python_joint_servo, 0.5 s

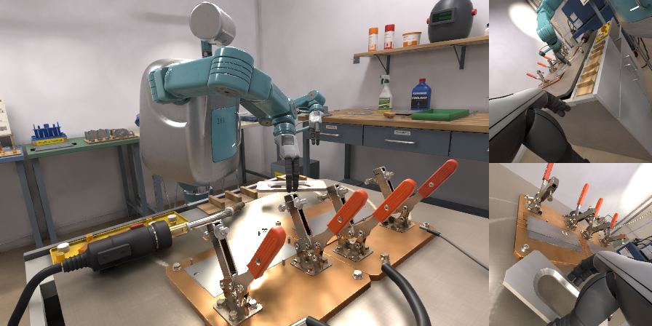R joints 106 29 -115 115 71 -103 159, 456 -211 850, 1 -2 -100, 31 -95 2, 70, tips 15 3 125, 21 88 126, 4 88 125. L joints 21 55 -3 111 98 -81 -53, 424 284 875, 4 -17 -98, -24 96 -18, 96, tips 15 12 123, 21 -106 124, 4 -106 125. Torso joints 240. Base. Camera 670 -1003 1119, -40 88 -24, 92 40 -6
right.servo_j([1.855, 0.509, -2.015, 2.013, 1.235, -1.804, 2.780])
right.gripper.move(0.070)
right.move_thumb(0.015, 0.003, 0.125)
right.move_index(0.021, 0.088, 0.126)
right.move_middle(0.004, 0.088, 0.125)
left.servo_j([0.360, 0.964, -0.048, 1.933, 1.709, -1.408, -0.927])
left.gripper.move(0.096)
left.move_thumb(0.015, 0.012, 0.123)
left.move_index(0.021, -0.106, 0.124)
left.move_middle(0.004, -0.106, 0.125)
torso.move(0.240)
base.move(0.000, 0.000, 0.000)

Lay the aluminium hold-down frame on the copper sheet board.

right.servo_j([2.009, 0.926, -2.182, 2.345, 0.964, -1.696, 2.474])
right.gripper.move(0.055)
right.move_thumb(0.016, 0.022, 0.124)
right.move_index(0.021, 0.076, 0.126)
right.move_middle(0.004, 0.081, 0.125)
left.servo_j([0.360, 0.962, -0.051, 1.930, 1.708, -1.408, -0.930])
torso.move(0.241)
